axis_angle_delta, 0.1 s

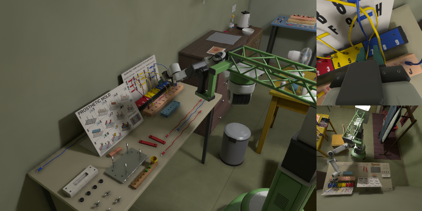R 1055 -54 95, 65 4 -76, 6 -100 1, 26. Base. Camera -275 1103 1086, 63 -53 -57, -65 -76 -1

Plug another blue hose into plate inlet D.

position: -4.3 -0.3 2.9; rotation: 0.38 0.84 0.40 0.2
base: 0.0 0.0 0.0
